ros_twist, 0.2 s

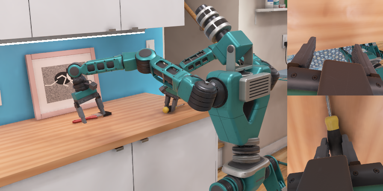R 536 -124 25, 32 -8 -94, -93 -20 -30, 31. L 499 390 95, -20 -21 -96, -18 -95 25, 80. Camera -796 1299 523, 72 -66 -22, -69 -73 -3

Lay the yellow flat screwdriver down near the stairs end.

right_twist: {linear: {x: 0.001, y: 0.002, z: -0.001}, angular: {x: 0.00, y: 0.02, z: 0.00}}
right_gripper: {position: 0.044}
left_twist: {linear: {x: 0.000, y: 0.000, z: 0.000}, angular: {x: 0.00, y: 0.00, z: 0.00}}
left_gripper: {position: 0.080}
